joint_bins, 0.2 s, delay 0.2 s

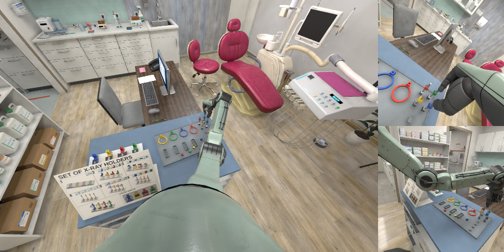R joints 16 44 59 23 -74 -39, 813 -109 159, -1 0 -100, 92 39 0, 12, tips 19 34 149, 21 78 151, 7 52 90, -13 49 80. Torso joints 746. Base. Camera 107 2 871, 64 2 -77, 3 -100 0

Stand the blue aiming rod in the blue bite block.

129 128 128 129 129 127 26 128 128 128 128 128 128 128 128 128 128 128 128 128 128 128 128
